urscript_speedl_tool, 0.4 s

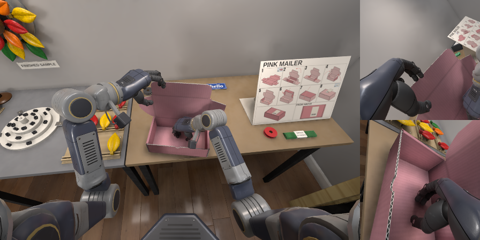R 13 614 380, 3 100 7, -87 -1 50, 30, tips 15 24 124, 24 69 125, 6 69 126, -10 40 67, -21 39 60. L -81 347 383, 36 82 44, -53 57 -63, 52, tips 15 -14 124, 24 -80 125, 6 -81 125, -10 -40 66, -22 -39 60. Base. Head 0 52. Camera 1432, 0 79 62, 100 0 0

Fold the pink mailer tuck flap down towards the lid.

speedl(in_tool([0.000, -0.001, 0.001, 0.00, 0.00, 0.00]), a=5) # right
rq_move(159) # right
set_thumb([0.000, 0.000, 0.000]) # right
set_index([0.000, 0.003, 0.000]) # right
set_middle([0.000, 0.000, 0.000]) # right
set_ring([0.000, 0.000, 0.000]) # right
set_little([0.000, 0.000, 0.000]) # right
speedl(in_tool([-0.064, -0.066, 0.092, 0.22, -0.09, -0.13]), a=5) # left
rq_move(117) # left
set_thumb([0.000, 0.000, 0.000]) # left
set_index([0.000, 0.000, 0.000]) # left
set_middle([0.000, 0.000, 0.000]) # left
set_ring([0.000, 0.000, 0.000]) # left
set_little([0.000, 0.000, 0.000]) # left
set_base([0.000, 0.000, 0.000])
set_head([0.00, 0.00])
